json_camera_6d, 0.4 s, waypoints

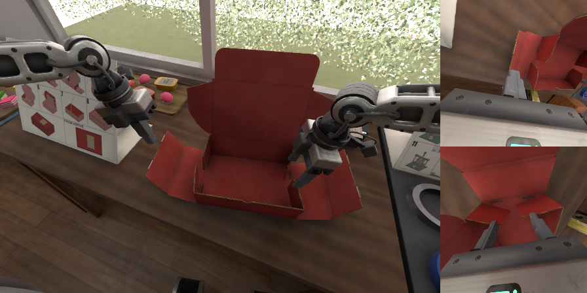R 190 59 489, -17 62 77, -8 77 -64, 68. L -174 -21 487, 27 66 70, 95 -7 -31, 0. Base. Head 8 50. Camera 502, 0 -65 -76
{"right": {"position": [0.190, 0.059, 0.489], "rotation": [0.982, 0.168, 0.085, -0.076, 0.768, -0.636], "gripper": 0.068}, "left": {"position": [-0.174, -0.021, 0.487], "rotation": [0.154, -0.751, 0.642, 0.949, -0.067, -0.307], "gripper": 0.000}, "base": [0.000, 0.000, 0.000], "head": [0.146, 0.864]}

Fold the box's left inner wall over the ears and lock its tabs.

{"right": {"position": [0.191, 0.060, 0.491], "rotation": [0.982, 0.168, 0.081, -0.078, 0.763, -0.642], "gripper": 0.068}, "left": {"position": [-0.201, 0.016, 0.538], "rotation": [0.155, -0.754, 0.638, 0.901, -0.158, -0.404], "gripper": 0.000}, "base": [0.000, 0.000, 0.000], "head": [0.146, 0.864]}
